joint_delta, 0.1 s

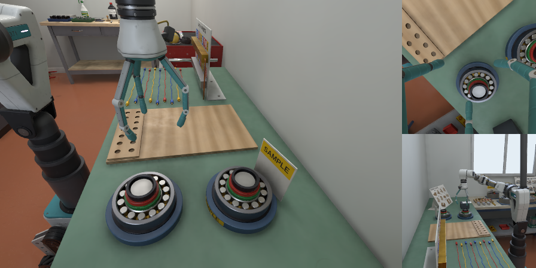R joints 111 60 -82 123 109 -104 127, 489 -248 1034, -1 0 -100, 49 -87 0, 109, tips 0 -61 199, 53 31 199, -53 31 199. Torso joints 284. Base. Camera 577 -606 1270, 5 80 -60, 100 -4 3

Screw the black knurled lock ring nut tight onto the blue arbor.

done
